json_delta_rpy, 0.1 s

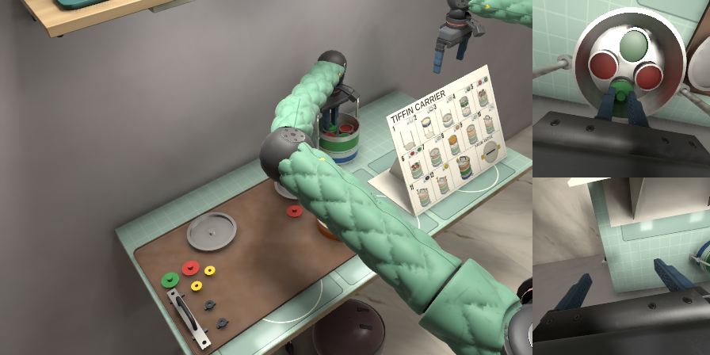R 733 -520 239, -1 0 -100, 1 100 0, 110. L 899 -163 99, 0 0 -100, 7 100 0, 22. Base. Camera 65 690 946, 61 -42 -67, -62 -78 -8

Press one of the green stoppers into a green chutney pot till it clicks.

{"left": {"position": {"x": 0.1, "y": 0.4, "z": 12.7}}}
